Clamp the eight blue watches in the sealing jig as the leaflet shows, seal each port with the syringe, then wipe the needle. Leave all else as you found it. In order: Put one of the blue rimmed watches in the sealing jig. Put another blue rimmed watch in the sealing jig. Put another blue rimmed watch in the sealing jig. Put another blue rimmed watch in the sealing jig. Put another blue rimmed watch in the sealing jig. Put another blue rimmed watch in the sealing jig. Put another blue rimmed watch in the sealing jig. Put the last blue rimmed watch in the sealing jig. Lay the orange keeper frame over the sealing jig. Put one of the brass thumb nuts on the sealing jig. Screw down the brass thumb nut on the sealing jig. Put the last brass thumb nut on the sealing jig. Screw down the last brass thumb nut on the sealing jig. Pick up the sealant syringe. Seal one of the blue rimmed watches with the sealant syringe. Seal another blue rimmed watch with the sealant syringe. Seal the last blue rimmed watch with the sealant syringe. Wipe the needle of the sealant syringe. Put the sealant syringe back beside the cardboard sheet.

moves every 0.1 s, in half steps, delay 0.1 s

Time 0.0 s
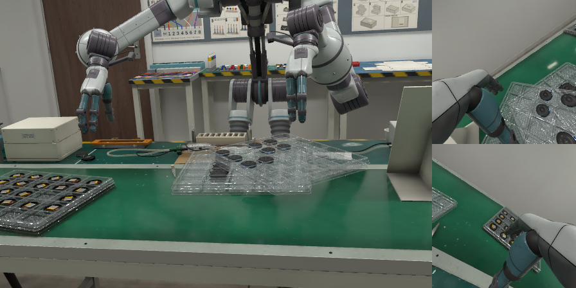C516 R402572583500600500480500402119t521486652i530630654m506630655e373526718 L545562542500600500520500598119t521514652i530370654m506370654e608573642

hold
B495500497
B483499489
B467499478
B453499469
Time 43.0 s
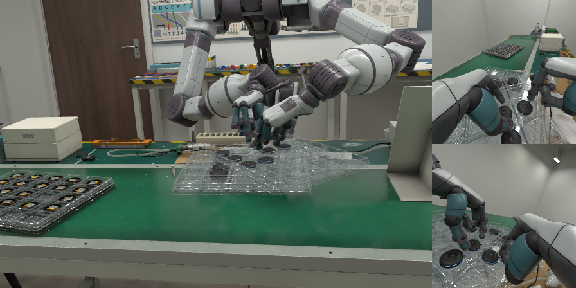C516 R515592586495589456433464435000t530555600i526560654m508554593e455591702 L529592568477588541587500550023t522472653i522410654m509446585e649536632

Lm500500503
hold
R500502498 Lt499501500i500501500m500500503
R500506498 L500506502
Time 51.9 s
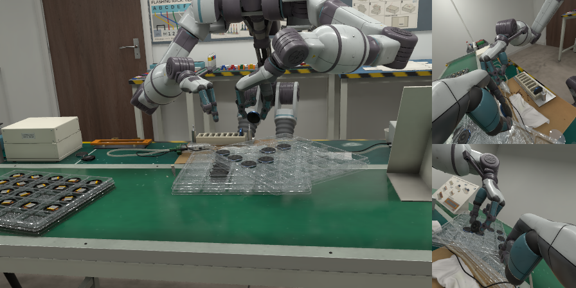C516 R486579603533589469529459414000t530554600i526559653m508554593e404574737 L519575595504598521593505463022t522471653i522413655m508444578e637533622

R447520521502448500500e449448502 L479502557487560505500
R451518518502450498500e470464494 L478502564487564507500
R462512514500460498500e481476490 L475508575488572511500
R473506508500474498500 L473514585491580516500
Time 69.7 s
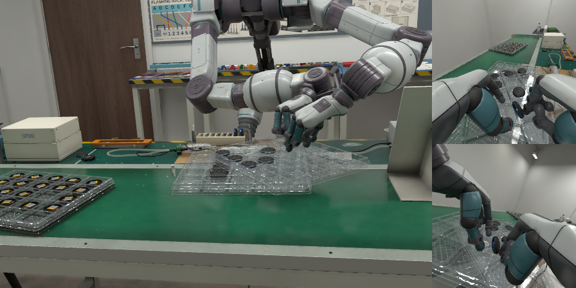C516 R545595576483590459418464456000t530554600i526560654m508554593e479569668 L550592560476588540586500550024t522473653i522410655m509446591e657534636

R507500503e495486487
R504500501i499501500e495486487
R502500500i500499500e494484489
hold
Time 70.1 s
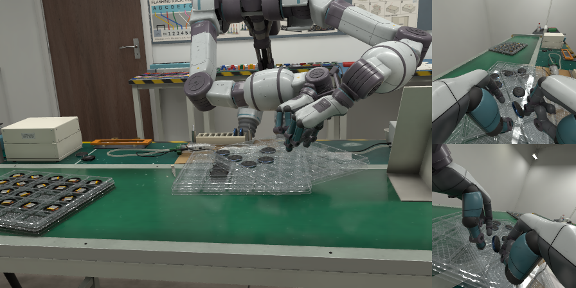C516 R546595577482589459418464456000t530555600i526561654m508554593e478566665 L550592560476588540586500550024t522473653i522411655m509446591e657534636

Ri500501500
Ri500498499
Ri500499500
hold
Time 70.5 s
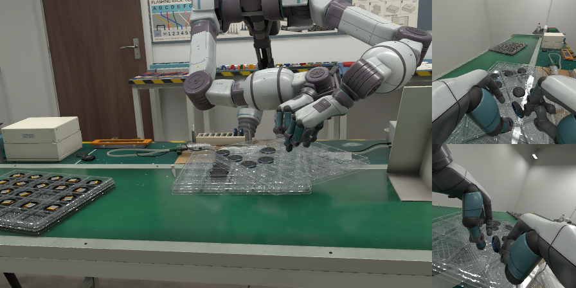C516 R546595577482590459418464456000t530555600i526560653m508554593e478565665 L550592560476588540586500550024t522473653i522411655m509446591e657534636

Ri500502501
Ri500498500 L500502502
L500498502
L500492502
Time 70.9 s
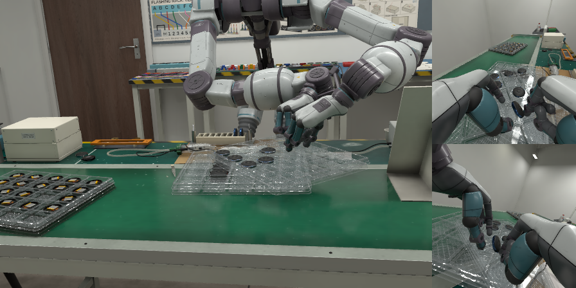C516 R546595576482590459418464456000t530555600i526560654m508554593e478565665 L550592560476588541586500550024t522473653i522410655m509446591e657533636

Ri500501500 L501486506498500500500t500502500m500500501
Ri500502501 L501480514496498503500t500504500i500497499m500500502
Ri499503501 L503482522496498503500t500501500i500499499
L499490525497498505500t500503501i500497500
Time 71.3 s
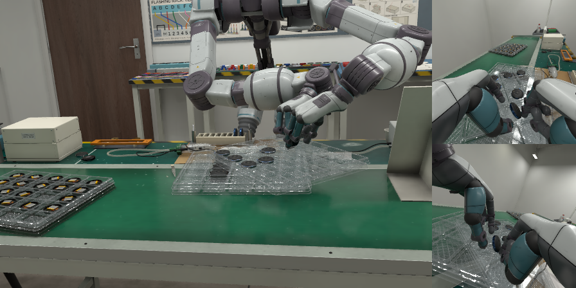C516 R546595576483590459418464456000t530555600i526561654m508554593e478565665 L550589562475589539586502551028t522475653i522409655m509446592e659532637

Ri500497499 L496498521496498503500e519490512
L491510518t500501500
Ri500498499 L491514514i500501500
Ri500498499 L494518511
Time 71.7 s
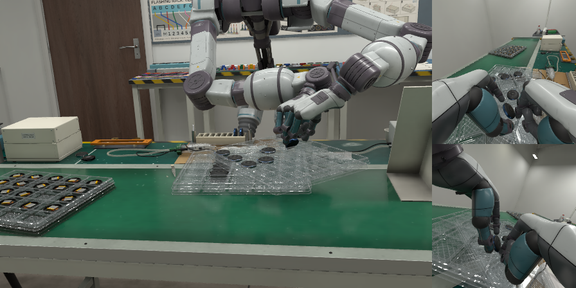C516 R546595576482590459418464456000t530555600i526560654m508554593e478565665 L549589566474589537586504552030t522477653i522407655m509446593e663531640

Ri500500501 L497512505500500502500
Ri499503501
Ri500501500
Ri500499500
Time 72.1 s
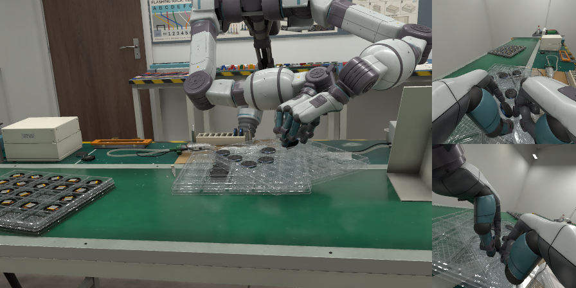C516 R547595576482590459418464456000t530554600i526561654m508554593e478565665 L548591567473589537586504552030t522477653i522407655m509446593e663532640

hold
Ri500499500 Lt500499500
L498502502
L498500502i500502500
Lt500495500i500506500
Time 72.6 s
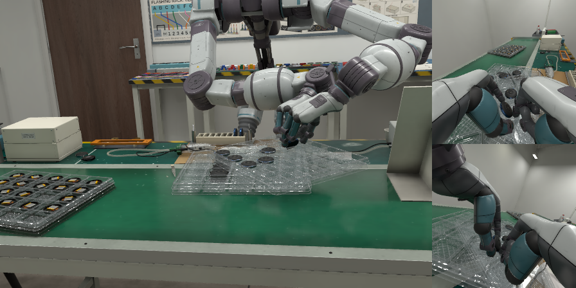C516 R546595576482590459418464456000t530554600i526560654m508554593e478565665 L548591567473589537586504551030t521477653i522407655m509446593e663532640

hold
Li499500500
Lt500496500i500498500
hold
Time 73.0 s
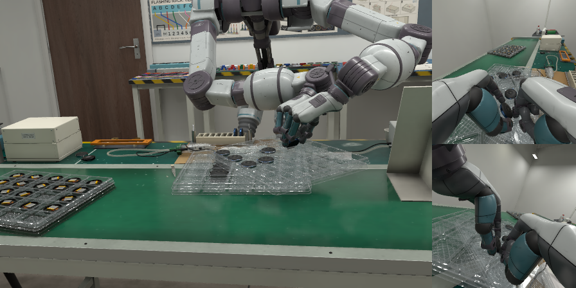C516 R546595576483590459418464456000t530554600i526560654m508554593e478565665 L548591568473589537586504552024t521473653i522411655m509446593e663532640

Lt500496500
Lt500496500
Lt500499500i500503500
Lt501496499i501508499m500500498
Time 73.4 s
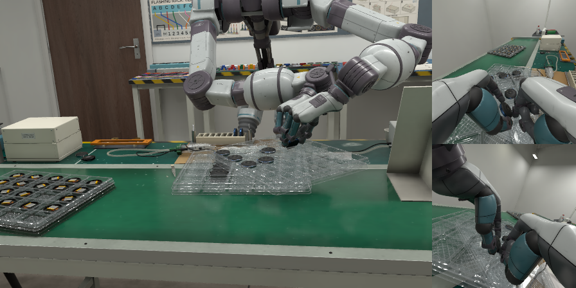C516 R546595576482590459418464456000t530554600i526560654m508554593e478565665 L548591568473589537586504552022t521470653i522409655m509446593e663532640

Ri500499500 Lt501491498i502512498m500501496
Lt501489498i502513498
Lt500488498i501512498m500500496
Lt501488498m500500496
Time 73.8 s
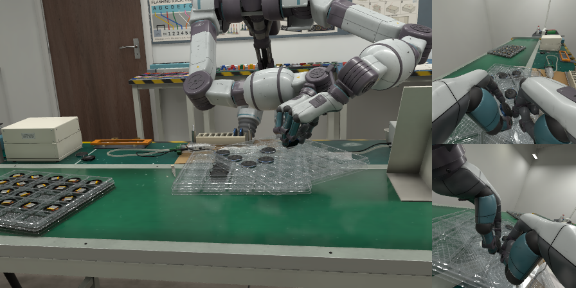C516 R546595576482590459418464456000t530554600i526560654m508554593e478565665 L548591568473589537586504552020t522469653i523412655m509447590e663532640

Ri500499500 Lm500500496
Ri500498499 Lm500500496
Ri500499500
Ri500499500 Lm500500496
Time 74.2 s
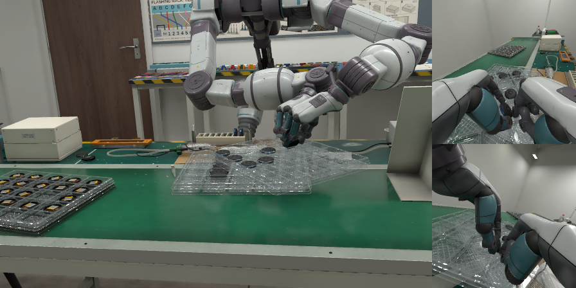C516 R546595576482590459418464456000t530554600i526560654m508554593e478565665 L548591568473589537586504552019t521469653i522412655m509447585e663532640

R498498502
R497494507e497508507
R493482514e509540535 L500498500m500499498
R488468521500498500500i500499500e517560554 L502496500
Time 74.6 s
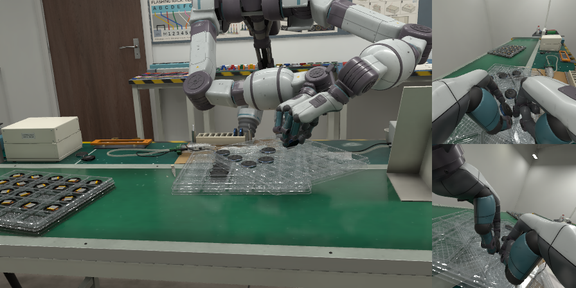C516 R546595577483590459418464456000t530554600i526560654m508554593e478566665 L548591568473589537586504552019t522469653i522412655m509447581e663532640

R479448527498494500500e507556554 L504488499
R467434527498488502500i500499500e480540543 L505478497m500498499
R441438529496470503500i500499500e416524538 L507462492
R417454532497450505500i500501500e350514547 L507450494498504500500
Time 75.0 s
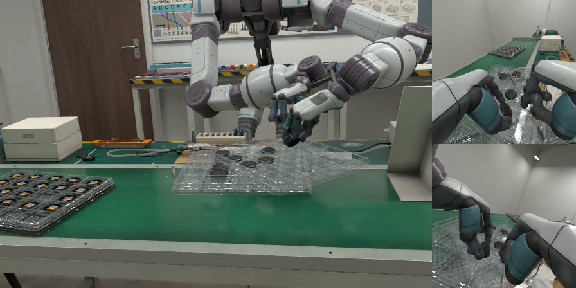C516 R543585582485590459420465452000t530554600i526559654m508554593e478576675 L549589567473589537586504552020t521469653i522412655m509445579e664531640

R399470533497434505500i500501500e326524585 L495448507496516499500
R392478533498426502500i500499500e336538626 L482454522491530498500
R388484533498422502500i500501500e346538654 L468466541487548497500
R385486534496418503500i500501500e349518660 L453480561481564498500
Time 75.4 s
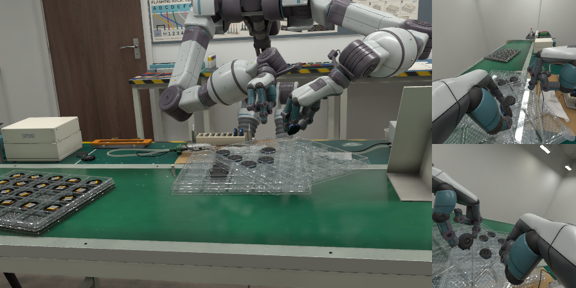C516 R525578588501590456447463424000t530554600i526559654m508554593e447581691 L549579568477590536591506542021t521469653i522412655m509444579e663528639

R387494538494422501500i500499500e358496652 L445490569479570498500
R395502536494430501500i500500501e372476631 L446494566481566498500
R403508534496434501500i500499500e384456608 L453494561483562497500
R417510532498442498500e395442583 L460496555485554497500
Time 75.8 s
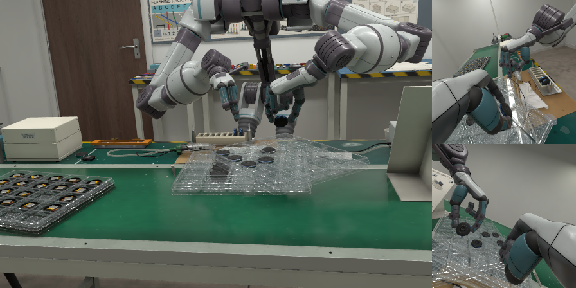C516 R503577596521589461495461408000t530555600i526560654m508554593e419582720 L539576581494595529600507497021t521469653i522412655m509444579e655530632

R426512528498450498500i500499500e394422559 L465496548487548499500
R434514526498456498500 L468498543489542498500
R433512524500456498500 L470498541489540498500
R435514524502458498500 L468498543490542500500
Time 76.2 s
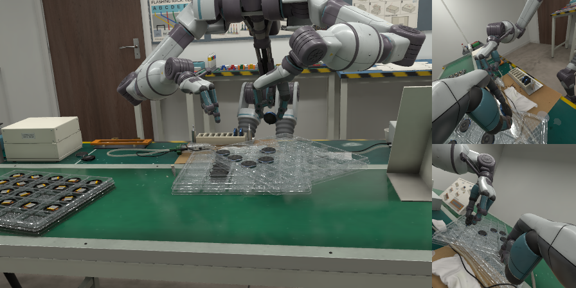C516 R488580602533589469529459413000t530554600i526560654m508554593e398567733 L533575591504598519592504462021t521469653i522412655m509444579e647532627

R435512520500460500500e441422512 L467500548488544500500
R437514519500462500500e472464514 L465502550488546502500
R443510520500464500500e490486510 L461500557489550504500
R456508515502470500500e496494503 L451506571488562511500
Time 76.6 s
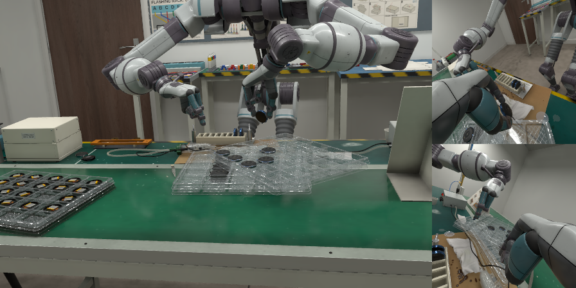C516 R476583607539589479552459425000t530554600i526560654m508554593e385551736 L526575600507599508576500435021t521469653i522412655m509444579e639533623

R471506510502478500500e499498496 L439512590487574517500
R485502505e499500496 L434518597488580519500e428526480
R494500501e500498498 L434516597490580519500e423524481
L439518592490576519500e423524485
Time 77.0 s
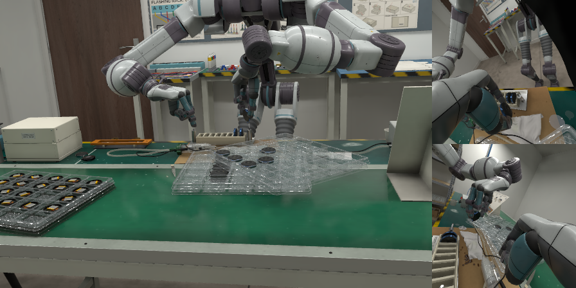C516 R469584610542589486563459434000t530554600i526560654m508554593e385551737 L514577617497600497536499407021t521469653i522412655m509444579e627538619

L446522583492568518500
L461530559495550513500
L476532534497530507500
L491530514498512502500
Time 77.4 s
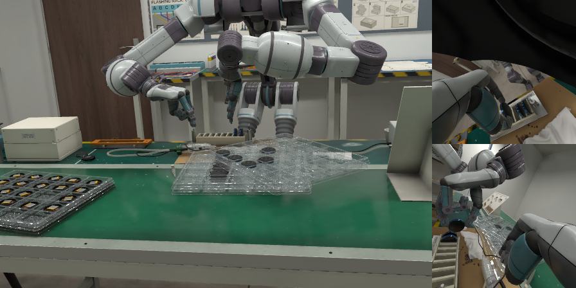C516 R469584610542590486563460434000t530554600i526560654m508554593e385551736 L502582633483598496489494401021t521469653i522412655m509444579e613543618

L498520502
L502510500
hold
L500500500
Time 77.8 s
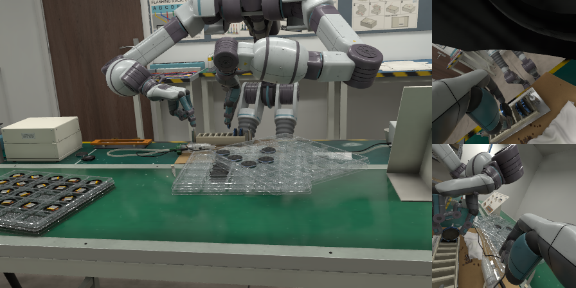C516 R469584610542590486563460434000t530554600i526560654m508554593e385551736 L501586635481598496483493402021t521469653i522412655m509444579e611545618

hold
L500500498
L502506498
L501514496
L501524496
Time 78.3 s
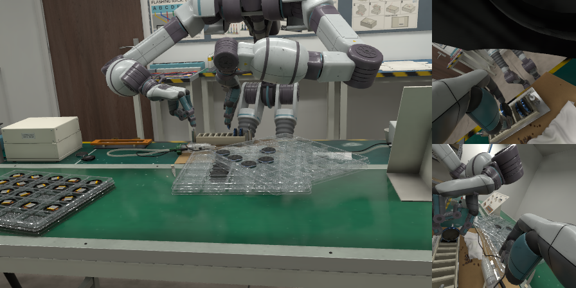C516 R469584610542590486563460434000t530554600i526560654m508554593e385551736 L501587635481598496484493402021t521469653i522412655m509444579e611545618

L501528496
L502530498
L502528498
L500520500
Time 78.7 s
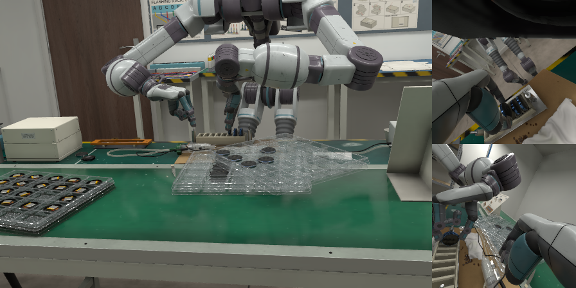C516 R469584610542590486563460434000t530554600i526560654m508554593e385551736 L502592634482598496484493402021t521469653i522412655m509444579e612547620

L500510500
hold
hold
L500500500
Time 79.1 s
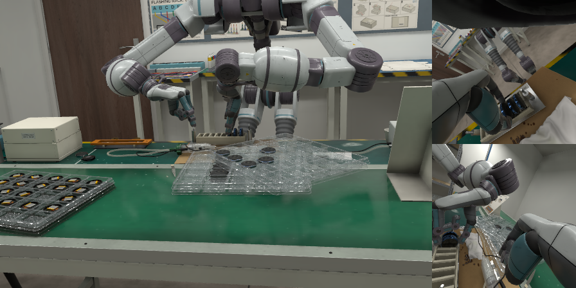C516 R469584610542590486563460434000t530554600i526560654m508554593e385551736 L502595634481598496484493402021t521469653i522412655m509444579e612549620

L500502500
L500504500
L500508500
L500508500
L500508500
